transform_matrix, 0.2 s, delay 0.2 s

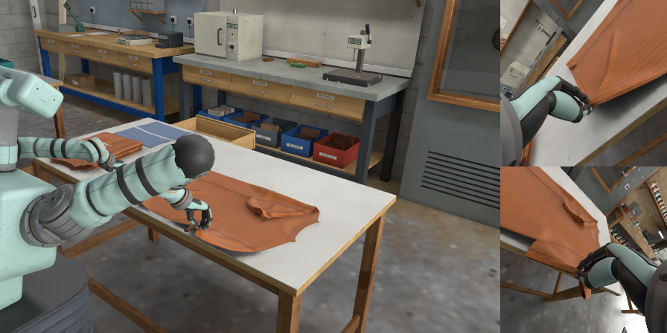R 473 -271 891, 3 -1 -100, 92 -39 4, 0, tips 14 38 102, 18 49 105, 4 48 105. L 587 192 848, 8 0 -100, -100 4 -8, 0, tips 15 -38 102, 18 -49 105, 3 -43 102. Base. Camera -353 -1010 1575, 76 51 -40, 57 -82 3
right matrix: 0.386 0.922 0.034 0.473 0.922 -0.386 -0.015 -0.271 -0.001 0.037 -0.999 0.891; gripper: 0.000; thumb: 0.014 0.038 0.102; index: 0.018 0.049 0.105; middle: 0.004 0.048 0.105
left matrix: -0.039 -0.996 0.084 0.587 -0.999 0.039 -0.004 0.192 0.000 -0.084 -0.996 0.848; gripper: 0.000; thumb: 0.015 -0.038 0.102; index: 0.018 -0.049 0.105; middle: 0.003 -0.043 0.102
base: 0.000 0.000 0.000

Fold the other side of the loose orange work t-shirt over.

right matrix: 0.297 0.955 -0.020 0.510 0.955 -0.297 0.010 -0.273 0.003 -0.022 -1.000 0.929; thumb: 0.018 0.067 0.084; index: 0.016 0.023 0.092; middle: 0.004 0.035 0.099
left matrix: -0.039 -0.999 0.019 0.604 -0.999 0.039 0.003 0.190 -0.004 -0.019 -1.000 0.863; thumb: 0.018 -0.065 0.085; index: 0.016 -0.024 0.092; middle: 0.004 -0.037 0.099
